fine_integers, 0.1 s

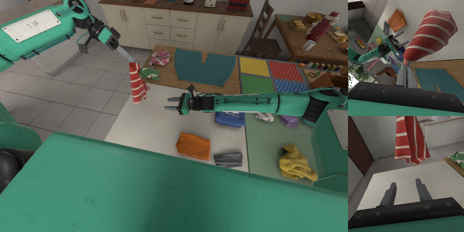R 499 127 996, 5 94 -33, 100 -5 0, 48. L 556 302 1199, -2 -71 -71, 68 51 -53, 2. Base. Head 12 58. Camera 123 16 1501, 51 11 -85, 21 -98 0
49934,12693,99598,-14963,-14177,-10677,4791,55583,30190,119851,9915,24917,-10428,153,0,0,0,2081,10130

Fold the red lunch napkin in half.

50376,13652,99859,-14096,-14463,-10366,4790,54955,30397,119806,11210,24659,-10739,0,-10,-3,-1,2078,10130
